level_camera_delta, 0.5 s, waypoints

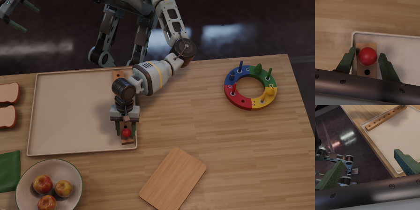R -572 1220 1212, 79 56 -25, -29 -2 -96, 110. L -160 1409 767, -2 93 -37, -100 0 8, 51. Base. Camera 1464, -2 84 54, 100 2 0

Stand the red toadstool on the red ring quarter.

R500499500500500500500 L500494500500499500478 B500500500
